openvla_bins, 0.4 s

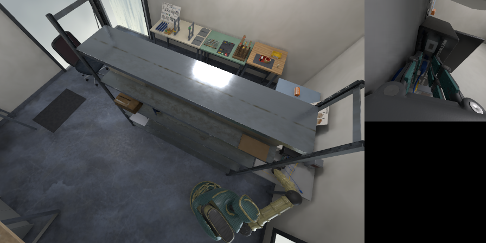R 1282 460 1724, 76 -56 34, 6 -47 -88, 25. Base. Camera 1776, 2 -42 -91

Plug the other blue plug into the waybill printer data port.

101 143 105 129 128 127 78 128 128 128
